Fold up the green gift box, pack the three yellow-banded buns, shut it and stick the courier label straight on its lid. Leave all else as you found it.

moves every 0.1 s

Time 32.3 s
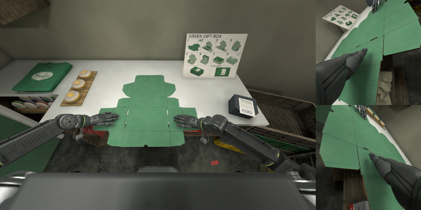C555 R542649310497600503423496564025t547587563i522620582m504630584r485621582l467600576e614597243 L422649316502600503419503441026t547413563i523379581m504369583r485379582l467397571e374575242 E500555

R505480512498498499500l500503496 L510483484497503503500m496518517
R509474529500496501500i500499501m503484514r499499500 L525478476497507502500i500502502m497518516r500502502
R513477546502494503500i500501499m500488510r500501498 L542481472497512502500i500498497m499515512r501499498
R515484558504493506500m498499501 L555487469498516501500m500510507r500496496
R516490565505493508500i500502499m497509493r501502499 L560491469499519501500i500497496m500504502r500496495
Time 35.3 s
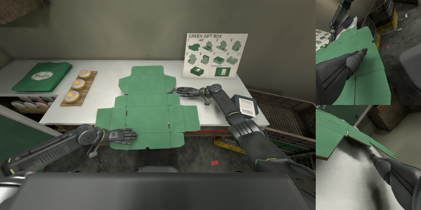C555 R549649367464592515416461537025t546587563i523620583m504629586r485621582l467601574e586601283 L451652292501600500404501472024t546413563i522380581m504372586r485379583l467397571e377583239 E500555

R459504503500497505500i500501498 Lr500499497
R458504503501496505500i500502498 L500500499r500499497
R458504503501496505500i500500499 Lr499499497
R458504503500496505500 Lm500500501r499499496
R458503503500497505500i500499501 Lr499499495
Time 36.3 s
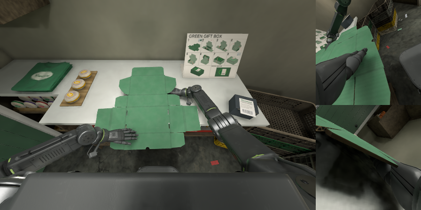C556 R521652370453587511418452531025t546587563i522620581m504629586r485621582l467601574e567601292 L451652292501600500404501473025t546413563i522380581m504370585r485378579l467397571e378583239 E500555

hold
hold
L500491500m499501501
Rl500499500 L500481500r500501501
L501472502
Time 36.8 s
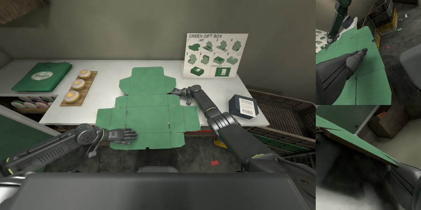C556 R521652370453587511418452530025t546587563i522620582m504629586r485621582l467601574e567601292 L451649292500600500404500472024t546413563i522380581m503371586r485378582l467397571e377582239 E500555

L506469505501499501500
Rl499503496 L523473514503493502500
L541479525506487504500e529555511
L556485533508483504500e548577517
L563489537509482505500e563581526
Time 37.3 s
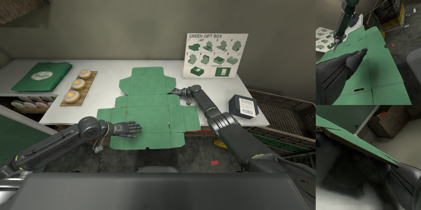C555 R521652371453587511418452530025t546587563i522620582m504629586r485621582l467601575e567601292 L460640299497600504407498463024t546413563i522380581m503372586r485379582l467397571e383592243 E500555

L565490540509483504500e570571536
L565490542508485503500e566551550
Rl500502497 L561489547506490502500e555526564
L554488548504494501500e542505570
L538491537503498501500e527495554
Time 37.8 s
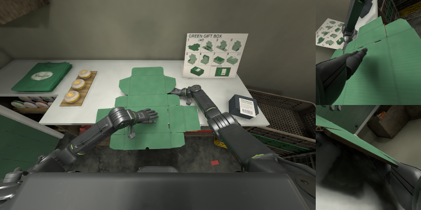C556 R520652370453587511418452530025t546587563i522620582m504629586r485621582l467601574e567601292 L484637316491599511416499446024t546413563i522380581m503372586r485379582l467397571e406611262 E500555

Le514494532
hold
hold
hold
hold
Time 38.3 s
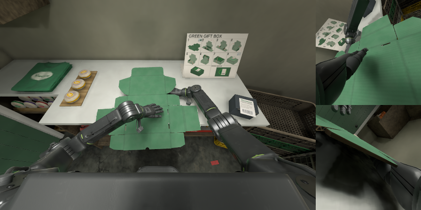C556 R520652370453587511418452530025t546587563i522620582m504629586r485621582l467601574e567601292 L489636321491599513416499446024t546413563i522380581m503372586r485379582l467397571e410610270 E500555

hold
Lt509507504i499504505m500502502
L500499499t519528517i498511511m500509508r501504505l500501502
Lt512553532i496524519m500523515r502510509l503505506
Lt483572537i496525517m500526514r503523516l506510511
Rl500499500 Lt451573525i498517510m500524510r503527515l508512511
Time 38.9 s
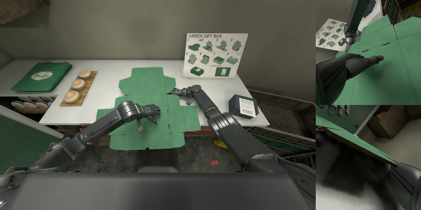C556 R520652370453587511418452530025t546587563i522620582m504629586r485621582l467602574e567601291 L489636321491599513416499446051t560460593i519400599m503393600r487390592l470401577e410609270 E500555

Lt457548511i499510505m500516505r502519510l506508507
Lt472525499m500511502r501510504
Rl499503496 Lt490510497l502503502
L500501499t494504498
L500511499
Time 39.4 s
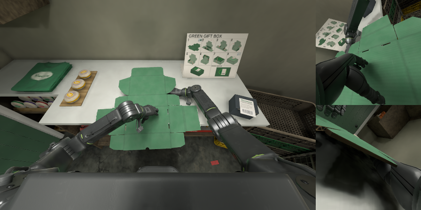C556 R520652370453587511418452530025t546587563i522620582m504629586r485621582l467600575e567601291 L489636321491599513416499446081t514510603i518410604m503410605r489410602l476411585e410609270 E500555

L500521499t498501500
L500525499
R500497498 L500523499
R500488495500497498500 L500517498m501500501
R501477492500494495500
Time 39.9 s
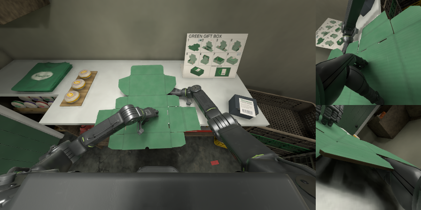C555 R521652370453588511418452530025t546587563i522620582m504629586r485621582l467601574e567602292 L490642322492599514416501446081t512511603i517410604m501410604r489410602l476412585e410611267 E500555

R502470487500491493500t500501500
R502467483500489491500e527496495 L499509499m503501502
R502468478500487489500t501501499 Li501501501m503501503
R502470474500486487500 Lm504501503
R502475470500486487500t502500498
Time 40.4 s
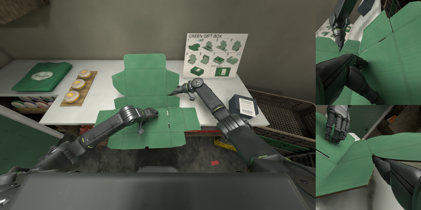C555 R521642365462592506410461518025t544588564i522620582m504629586r485621582l467601574e577600289 L489642322493599515416502446081t512511603i518411604m502410605r489410602l476412585e409611267 E500555

R503480467500487488500t505500498e526490496 Lt501499500
R502486464499489489500t504500497e528489494 Lm504501502
R502491463499491490500t505500497e527491491 Lt501498501
R503497462499493493500t503500497l500499500e525497487 Lt500498501
R503502463499496495500
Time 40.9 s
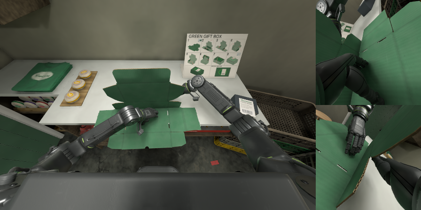C555 R523635350478598502403478504023t543589562i522620582m504629586r485621582l467601574e588597286 L489642322493599515416502446081t513511603i518412604m503410605r489410602l476412585e409611267 E500555

R502504473499498497500t506498499
R501502484t509497499l500503496 Li500499500
Lm504501501
Rt508497500 Li499499500m504502501
Rt509497500
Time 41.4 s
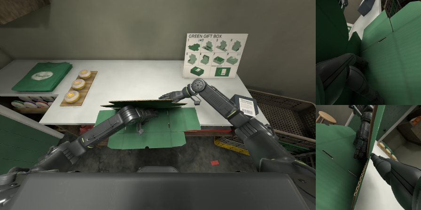C555 R523636344481598500402481503024t545588561i522620582m504629586r485621582l467601575e592598282 L489642322493599515416502446081t513511603i518410604m503410605r489410602l476412585e409611267 E500555

Lm504502501
Rt508497500l499502497
Rt507497500
hold
Lm505503502
Rt506497501
Rt507497501 Lt500498501
hold
Li500499500
Rt508496500
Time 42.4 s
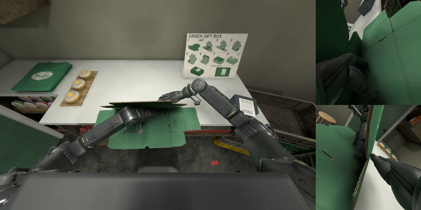C555 R523636343481598500402481503024t545588562i522620582m504629586r485621582l467601574e592598282 L489642322493599515416502445081t513511603i517411604m503410605r489410602l477412585e409611267 E500555

hold
hold
Rt510496500 Lm505504501
Rt511495500
R501500503t511495500 Li501501500
R500498519501500503500t509496500l500499500 Lm505504502
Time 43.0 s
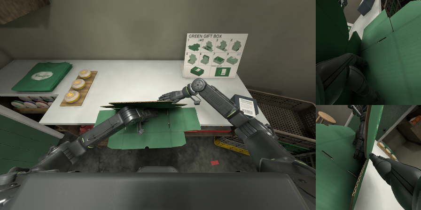C555 R523636344481598500402481503026t548586562i522620582m504629586r485621582l467602574e592598282 L489642322492599515416502445081t513511603i518411604m503410605r489410602l477412585e410611267 E500555

R499497536501501506500t507497500
R498501546501506510500t502499500 Lm505505502
R498508547501510512500t498500501l499503496 Li500501501
R498520545501514514500t494502503
R497525542501514513500t496501502
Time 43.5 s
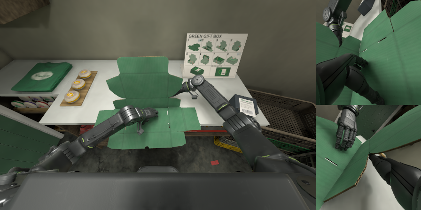C555 R522638361466594502407466513026t549586563i522620582m504629586r485621582l467601575e582598289 L489642322492599515416502445081t513511603i518411604m504410605r489410602l477412585e409611267 E500555

R498521529501511510500t496501501 Li499501500m504505502
R498514516
Rt499501500 Lt500497501
Rt500501499l500502497
Lt500496501
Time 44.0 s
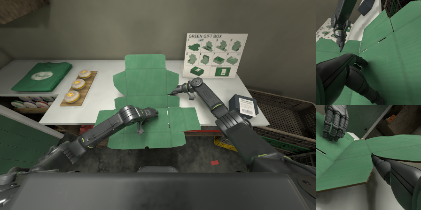C555 R521643367461592506410460519025t547587563i522620582m504629586r485621582l467601574e575599292 L489642322492599515416502445081t513511603i517411604m504410605r489410602l477412585e409611267 E500555

hold
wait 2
R501500501 Li500502500m504506503
Lt500496501
Lt500495501i500504501
Li500501501m504506502
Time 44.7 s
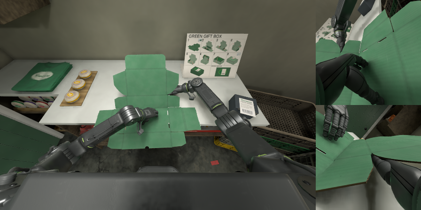C555 R521643367461592506410460519025t546587562i522620582m504629586r485621582l467601574e574599292 L489642322493599515416502445081t513510603i517413604m504410606r489410602l477412585e409611267 E500555

Li500500501
Lt500494501i500499500
Li501497499
Lm504507502
Lt500494501i501496498
Lt500496501
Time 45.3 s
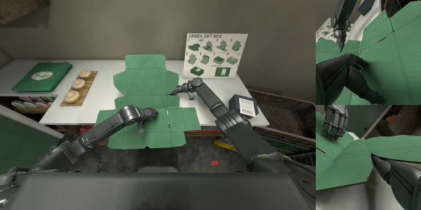C555 R521643367461592506410460519025t546587562i522620582m504629586r485621582l467601574e574598292 L489642322492599515416502445081t513508603i518413605m504409606r489410602l477412585e410611267 E500555

Lt500497500i500495498m503508501
Lt500498500
Lt500498500i501494498
Li501495498
hold
Li500499500
Li500501500
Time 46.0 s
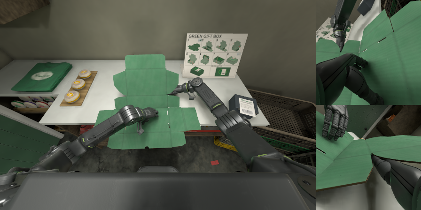C555 R521643367461592506410460519025t546587562i522620582m504629586r485621582l467601574e574598292 L489642322492599514416501445081t512509603i518409604m503410605r489410602l477412585e410611267 E500555

hold
Lt501497501
hold
hold
Li500501501
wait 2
